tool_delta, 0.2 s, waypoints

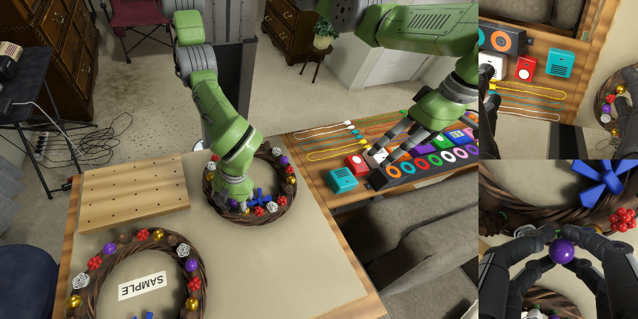R 13 539 246, 0 100 0, 89 0 -45, 4, tips 19 -10 147, 18 10 146, -18 10 146, -18 -10 146. L 407 370 325, 0 100 0, -88 0 -48, 126, tips 18 74 147, 18 -74 147, -18 -74 147, -18 74 147. Base. Camera 627, 5 81 59, 100 -6 0

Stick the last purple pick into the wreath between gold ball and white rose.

R500500500500500500511t500495500i500506500m500506500r500494500 L500500500 B500500500
